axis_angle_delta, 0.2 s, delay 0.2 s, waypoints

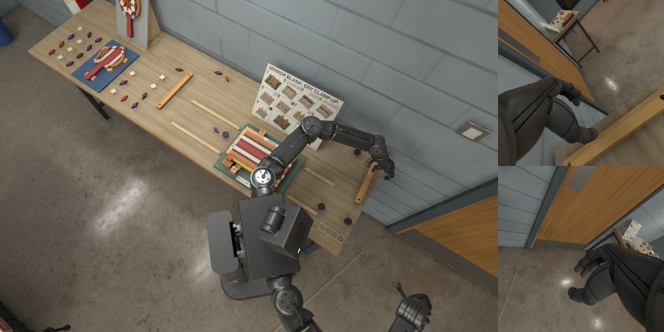R 523 -289 231, -1 0 -100, 100 0 -1, 27, tips 12 20 104, 20 59 105, 5 59 105, -8 34 56, -18 33 50. L 648 227 122, 0 0 -100, -75 66 0, 49, tips 13 -8 104, 20 -70 105, 6 -70 105, -8 -34 55, -18 -33 50. Base. Camera -36 -151 1355, 6 39 -92, 99 -17 0

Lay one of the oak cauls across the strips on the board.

right position: 0.1 0.0 -0.1; gripper: 2.6; thumb: 0.0 0.0 0.0; ring: 0.0 0.0 0.0; little: 0.0 0.0 0.0
left position: -0.7 1.6 -4.5; gripper: 4.9; thumb: 0.0 0.0 0.0; index: 0.0 0.0 0.0; middle: 0.0 0.0 0.0; ring: 0.0 0.0 0.0; little: 0.0 0.0 -0.1
base: 0.0 0.0 0.0
